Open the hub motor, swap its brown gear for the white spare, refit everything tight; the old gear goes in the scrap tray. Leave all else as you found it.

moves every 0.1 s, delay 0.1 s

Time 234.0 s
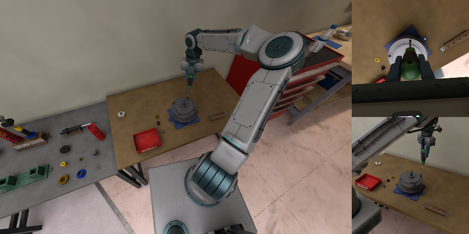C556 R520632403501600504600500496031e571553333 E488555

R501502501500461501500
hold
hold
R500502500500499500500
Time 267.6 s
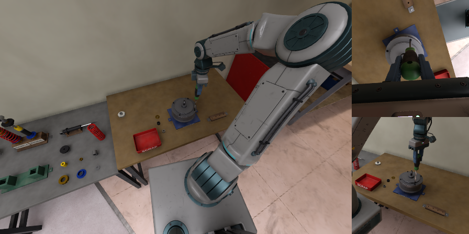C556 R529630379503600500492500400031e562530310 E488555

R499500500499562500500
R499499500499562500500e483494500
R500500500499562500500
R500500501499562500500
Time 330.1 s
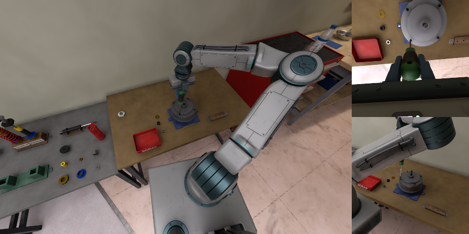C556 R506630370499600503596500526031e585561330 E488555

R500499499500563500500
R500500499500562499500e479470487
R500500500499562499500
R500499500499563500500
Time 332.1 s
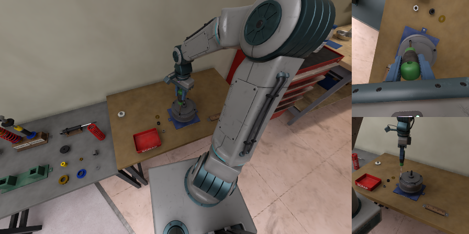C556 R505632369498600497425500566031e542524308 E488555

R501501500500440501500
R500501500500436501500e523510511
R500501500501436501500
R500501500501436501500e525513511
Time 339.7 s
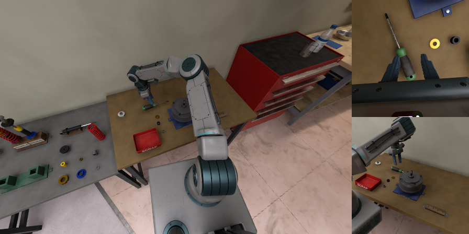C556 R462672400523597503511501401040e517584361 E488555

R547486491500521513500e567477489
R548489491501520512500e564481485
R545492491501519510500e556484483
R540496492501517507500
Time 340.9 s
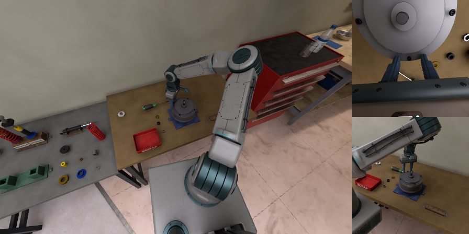C556 R495671394500600500462500408040e559570351 E488555

hold
hold
R500500501
R500500502
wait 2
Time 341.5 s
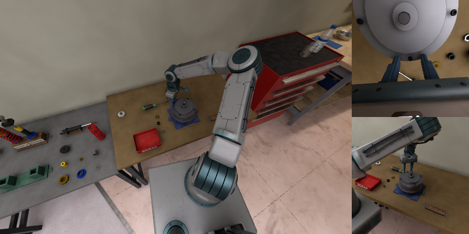C556 R495671394500600500462500407040e559571351 E488555

hold
R500500500500500500460
hold
hold
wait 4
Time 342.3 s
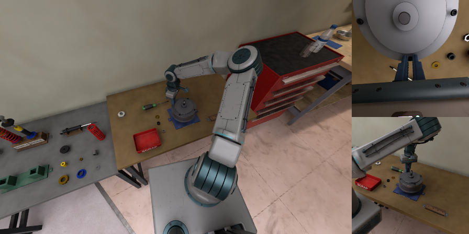C556 R495671394500600500462500407008e559571351 E488555

hold
R500496500
R500488499
R504476499e506489492
R510465499500499500500e512484486
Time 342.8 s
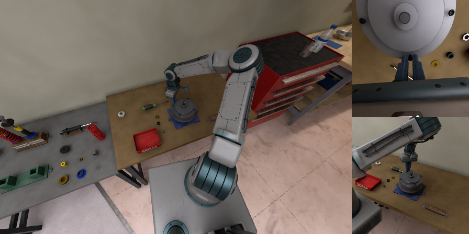C556 R495668394500600500462500407008e559569350 E488555

R523463499500498500500e519481480
R537469498500497500500e527483476
R548479497e532487474
R553489497500498500500e534492474
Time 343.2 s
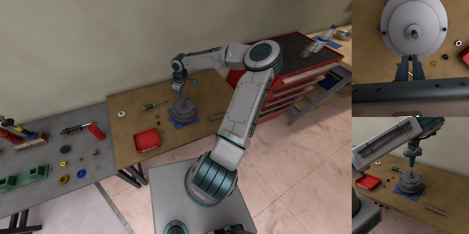C556 R506654393500600500465500406008e567562343 E488555

R554499497500497500500e533498475
R554505497500497500500e531502477
R554509496500497500500e530504478
R553512496e528507480
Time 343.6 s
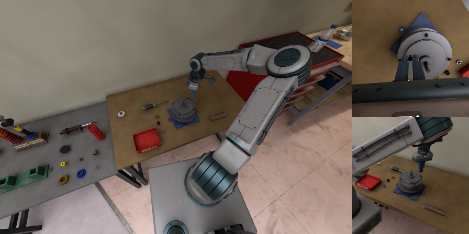C556 R529654392500600500468500405008e581560332 E488555

R553516497500498499500e527510482
R552519497500497499500
R551522497500497500500
R549524496500498500500
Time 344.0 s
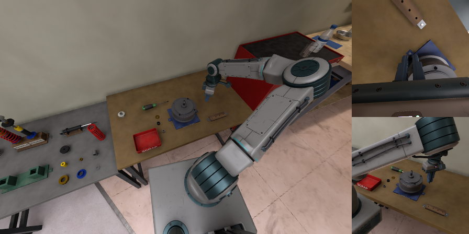C556 R550661391500600500472500404008e592564325 E488555

R548527497500498500500e522519486
R546529497500497500500e521523488
R542532497e518524491
R537533498501498499500e515523494
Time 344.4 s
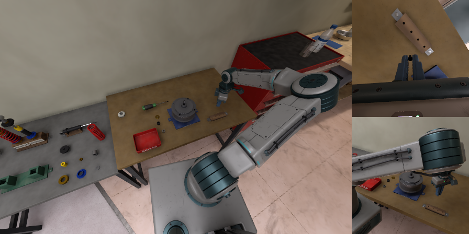C556 R570672390500600500475499403008e601572319 E488555

R528532498501498499500
R518529498500498500500
R510524499500499500500
R504517500
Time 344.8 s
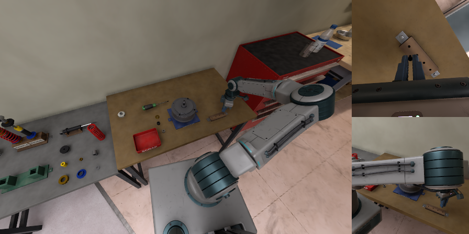C556 R581685389500600500478500402008e606581318 E488555

R500510500
hold
hold
R501499500
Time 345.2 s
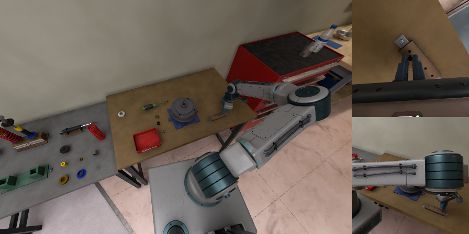C556 R581689389500600500478500402008e607584319 E488555

hold
R502501500
R504504499
R505505499
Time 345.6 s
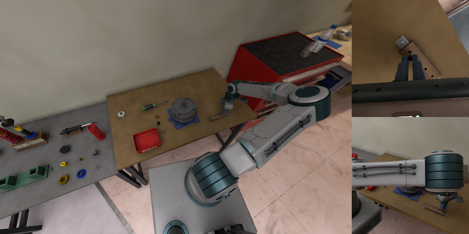C556 R582689389500600500478500402008e607584319 E488555

R503505500
R500504500
R499504500
R499504500
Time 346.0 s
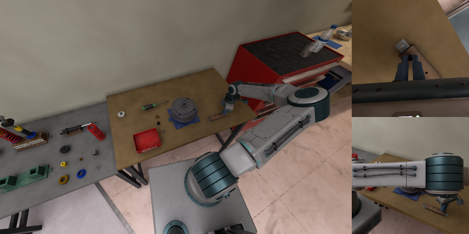C556 R583691389500600500478500402008e607585319 E488555

R499504501
hold
hold
R500500499
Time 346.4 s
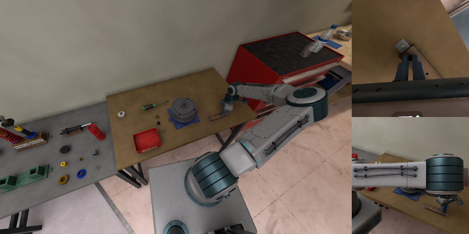C556 R582692389500600500478500402008e607586319 E488555

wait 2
R500501500
R501503500
R500505500
R500504500e502506500
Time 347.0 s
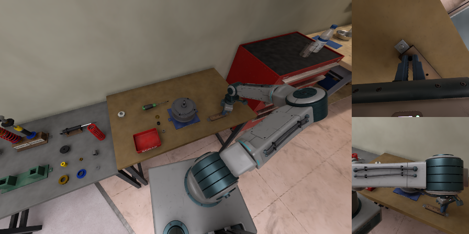C556 R583693389500600500478500402008e607586319 E488555

R500502500
R500502500
hold
hold
R500502500500500500514
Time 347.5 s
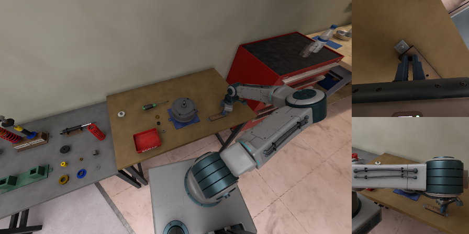C556 R583694389500600500478500402008e607588319 E488555

hold
hold
hold
R500496500
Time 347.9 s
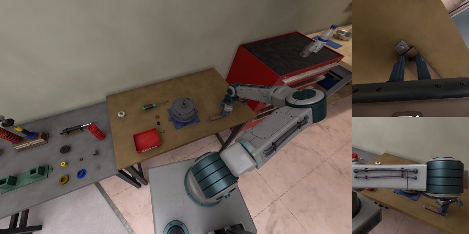C556 R583694389500600500478500402022e607588319 E488555

R499487500
R492475499500501500500
R482465497500503500500
R470461495500504500500e490471497
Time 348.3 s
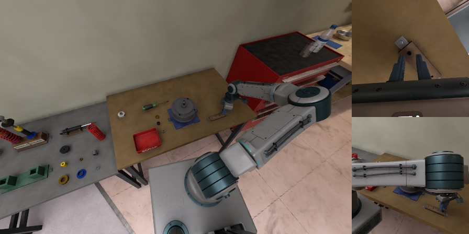C556 R580687389500600500477500403022e607584318 E488555

R459464493500504500500e487472500
R452470492499504500500e484474505
R448475492499504500500e481476509
R446479491500505500500e480479511
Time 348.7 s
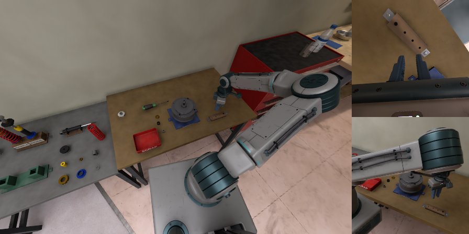C556 R563673385500600500471500404022e601572319 E488555

R445483490500505501500
R447487491499504501500
R452493492499504500500
R459499493500503500500e481495516
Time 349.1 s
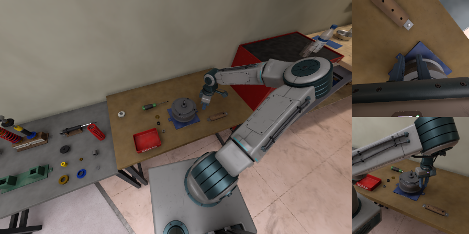C556 R541667382500600500465500406022e592564324 E488555

R469504494500502500500
R481509496
R492511498500501501500
R498510499
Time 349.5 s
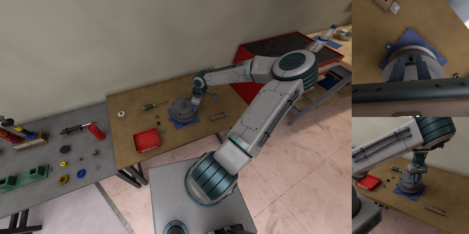C556 R530669379501600500462500407022e585562330 E488555

hold
hold
hold
hold
R500500500500500500478
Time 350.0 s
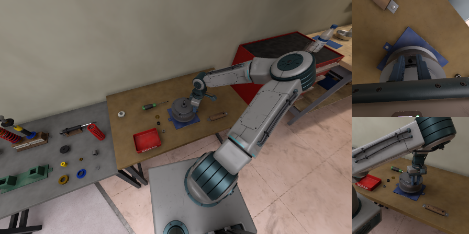C556 R530671379500600500462500408022e585564331 E488555

hold
hold
hold
R500496500
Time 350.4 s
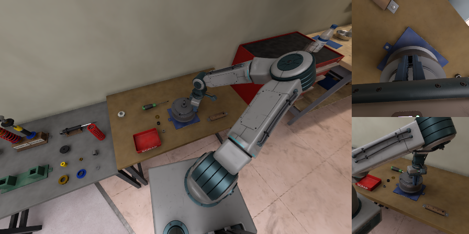C556 R530671379500600500462500408008e585564331 E488555

R500489500
R506484501500499500500
R516481503500498500500
R531490504500498500500e517500483
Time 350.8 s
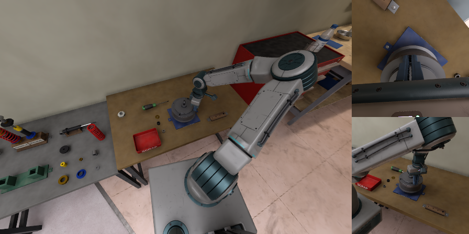C556 R531668379500600500462500407000e586562329 E488555

R531499505500497500500e518505486
R519502502
hold
R499500500
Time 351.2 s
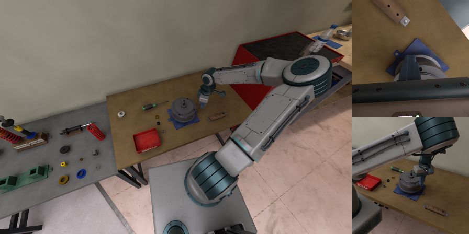C556 R541666381500600500466500406000e591563324 E488555

hold
R500500500500500500522
hold
hold
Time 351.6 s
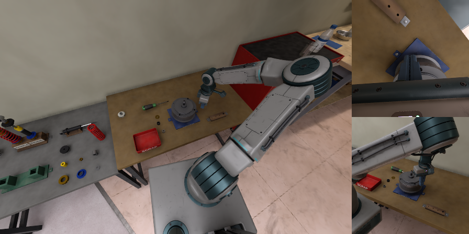C556 R541666381500600500466500406015e591563324 E488555

hold
hold
R496496499
R490493498500501500500
R481496497500502500500
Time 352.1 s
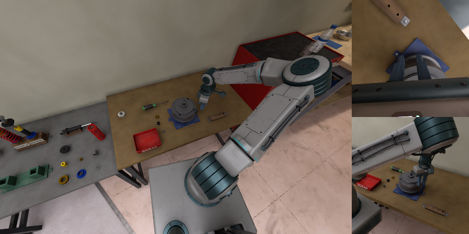C556 R540666381500600500466500406022e591562324 E488555

R474503496500502500500
R477510497500502500500
R485515498500502500500e493508513
R493514499e498509510
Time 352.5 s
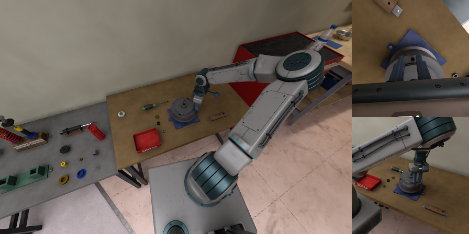C556 R532666379500600500463500407022e586561328 E488555

R498511499e500507506
R500506500
hold
hold
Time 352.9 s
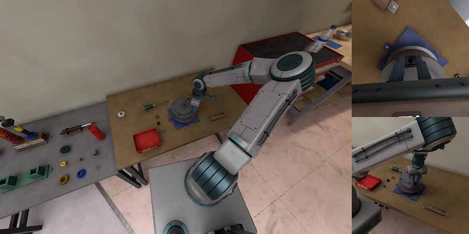C556 R530671379500600500462500408022e585564331 E488555

R500500500500500500478
hold
hold
hold
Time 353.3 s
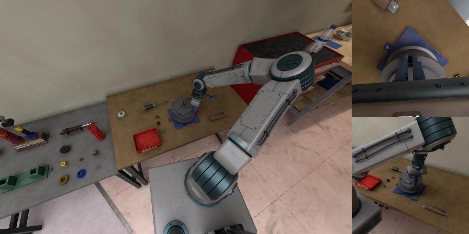C556 R530671379500600500462500408008e585564331 E488555

hold
R500499500
R500498500
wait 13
R500498500500493500500
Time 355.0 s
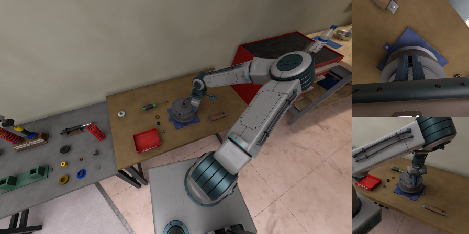C556 R530671379500600500462500408008e585564331 E488555

R500498500500486500500
R500498500501482500500
R500498500501482500500e505505499
R500498500500482500500
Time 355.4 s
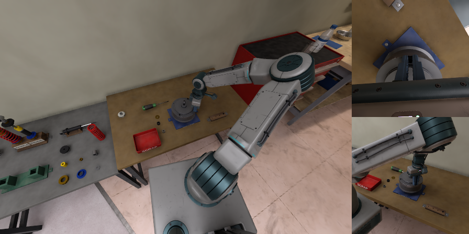C556 R530671379500600500477500403008e586565331 E488555

R500498500500484500500
R500498500500490500500
R500498499500496500500
hold
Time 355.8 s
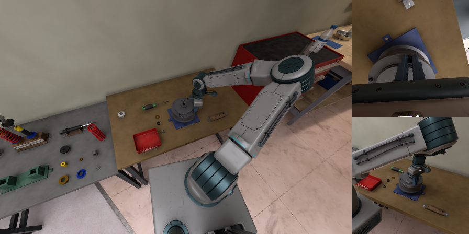C556 R530671379500600500499500400008e587567331 E488555

hold
hold
R500498499500500500510
R500498499500500500507
hold
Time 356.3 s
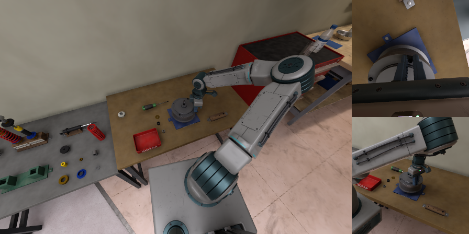C556 R530671379500600500499500400018e587567331 E488555

hold
R501500500500508500500
R502501500500522500500e498496499
R502501499499533500500
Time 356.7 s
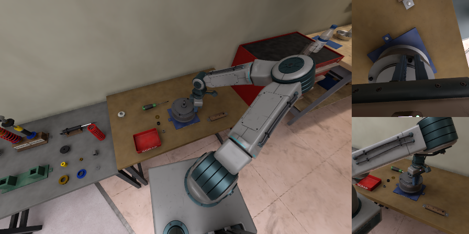C556 R530671379500600500496500400015e587566331 E488555

R501501499499537500500
R499500499500537500500e491490500
R499500498500537500500
R500500499500529500500
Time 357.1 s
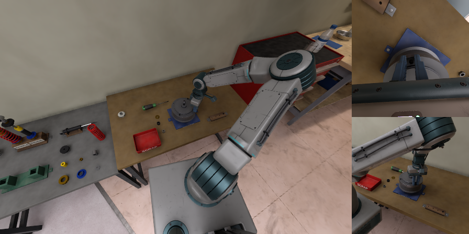C556 R531671379500600500448500414015e584562331 E488555

R500500500500515500500
hold
hold
hold
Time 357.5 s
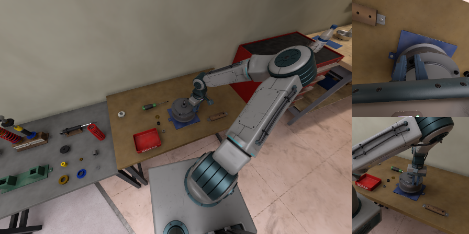C556 R530671379500600500428500431015e582560331 E488555

R500500500500500500485
hold
hold
hold
R501499501500490500500
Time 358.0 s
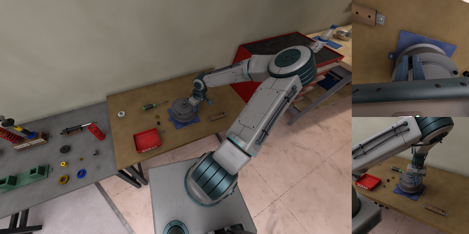C556 R530671379500600500428500431008e582560331 E488555

R501499501500474500500e508509500
R501499501500461500500
R500498501501456500500e512514500
R500498501501455500500
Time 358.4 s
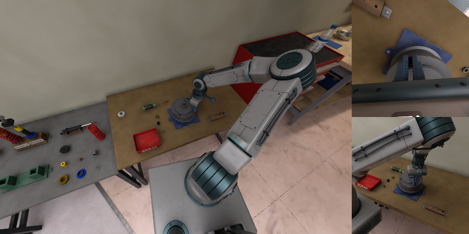C556 R530671379500600500453500412008e585563331 E488555

R500498501501455500500
R500498501500465500500e508510499
R500498500500482500500
hold
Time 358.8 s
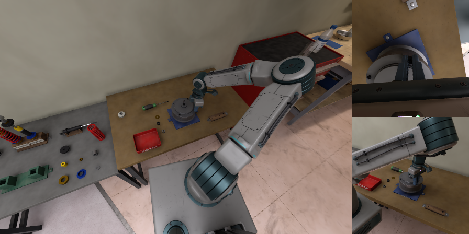C556 R531670380501600500511500401008e589568331 E488555

hold
hold
hold
R500493500
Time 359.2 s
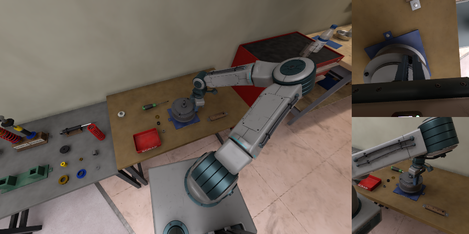C556 R531670380501600500515500401008e589568331 E488555

R502487500
R511485501500502500500
R522490503500505501500
R537497505500508500500e517500482
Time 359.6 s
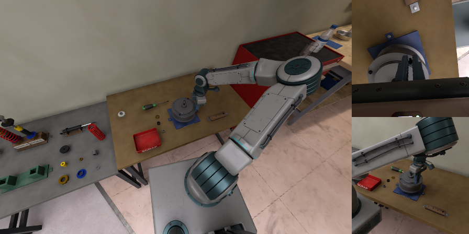C556 R534666380501600500513500401008e590566328 E488555

R547503506500509500500e520505481
R552510507500510500500e520508482
R552515507500510500500e518511484
R550520506500510499500e517515488
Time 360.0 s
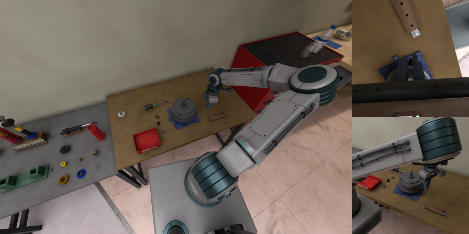C556 R552668383500600500500500400008e597567321 E488555

R548523506500510499500
R541526505500509500500
R534528504500508500500
R523528503500507499500
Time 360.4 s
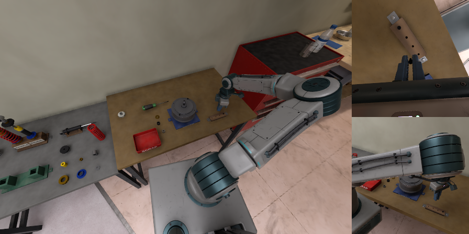C556 R571678385500600499486499401008e603574317 E488555

R514526502501506499500e506517502
R506520501501504500500
R503513500500502500500
R500506500
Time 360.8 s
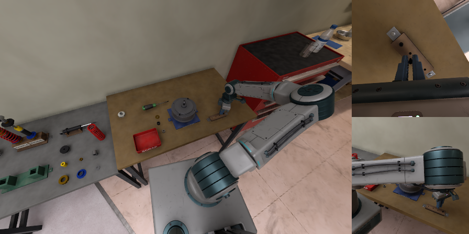C556 R576687386500600500479500402008e606581318 E488555

R499502500
hold
hold
hold
R502503499
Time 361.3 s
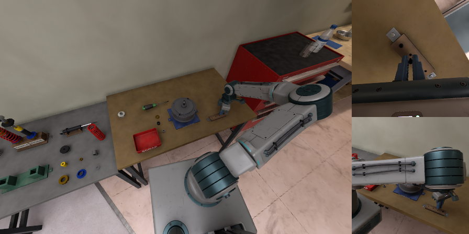C556 R577688386500600500479500402008e606582319 E488555

R504506498
R504507499
R501505500
R499504500
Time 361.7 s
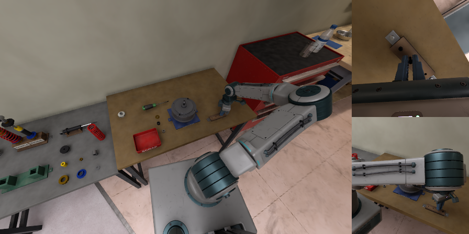C556 R578690385500600500479500402008e606583318 E488555

R499503500
R499503500
R500503501
R500502500
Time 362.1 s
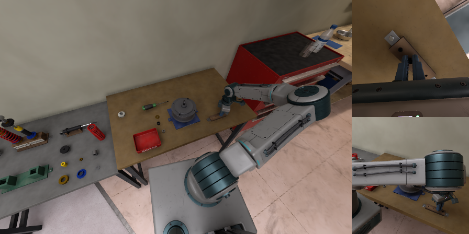C556 R577692385500600500479500402008e606584319 E488555

hold
hold
hold
R500502500
